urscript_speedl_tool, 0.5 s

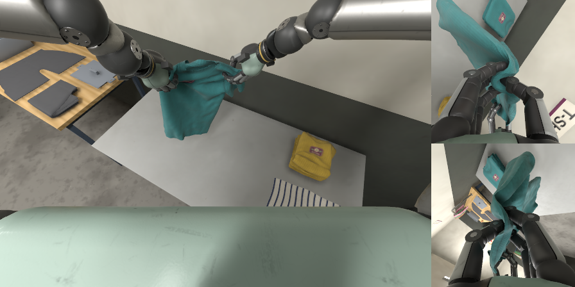R 53 374 508, -57 73 38, 22 57 -79, 0, tips 0 3 140, 23 -5 141, 0 15 149, -23 -3 143. L -155 342 447, 11 74 67, -12 -66 74, 0, tips 0 2 141, 23 -2 145, 0 -16 149, -23 2 142. Base. Head 0 60. Camera 1645, 0 87 49, 100 0 0

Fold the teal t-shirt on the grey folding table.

speedl(in_tool([-0.006, -0.049, -0.024, 0.14, 0.33, -0.16]), a=5) # right
rq_move(255) # right
set_thumb([0.000, 0.000, 0.000]) # right
set_index([0.000, 0.000, 0.000]) # right
set_middle([0.000, 0.000, 0.000]) # right
set_ring([0.000, 0.000, 0.000]) # right
speedl(in_tool([0.026, -0.002, -0.005, -0.07, 0.31, -0.21]), a=5) # left
rq_move(255) # left
set_thumb([0.000, 0.000, 0.000]) # left
set_index([0.000, 0.000, 0.000]) # left
set_middle([0.000, 0.000, 0.000]) # left
set_ring([0.000, 0.000, 0.000]) # left
set_base([0.000, 0.000, 0.000])
set_head([0.00, 0.00])
